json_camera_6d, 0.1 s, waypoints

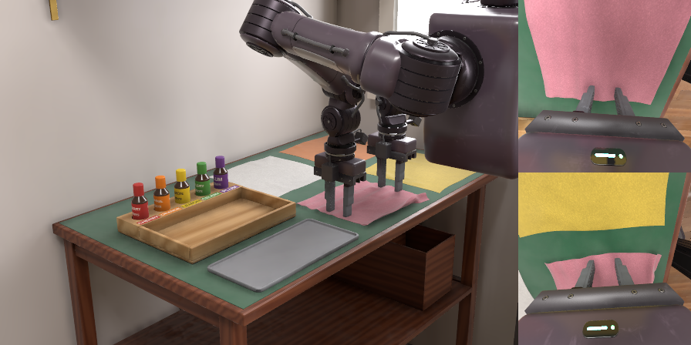R 319 30 1674, 3 94 33, 72 21 -66, 37. L 179 81 1542, 2 95 32, 71 21 -67, 37. Base. Camera 598, -3 -94 -33
{"right": {"position": [0.319, 0.030, 1.674], "rotation": [0.695, -0.256, 0.672, 0.718, 0.211, -0.663], "gripper": 0.037}, "left": {"position": [0.179, 0.081, 1.542], "rotation": [0.701, -0.244, 0.670, 0.713, 0.215, -0.668], "gripper": 0.037}, "base": [0.000, 0.000, 0.000]}

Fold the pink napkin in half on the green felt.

{"right": {"position": [0.319, 0.030, 1.674], "rotation": [0.702, -0.248, 0.668, 0.712, 0.210, -0.670], "gripper": 0.030}, "left": {"position": [0.180, 0.081, 1.542], "rotation": [0.697, -0.245, 0.674, 0.717, 0.210, -0.665], "gripper": 0.030}, "base": [0.000, 0.000, 0.000]}
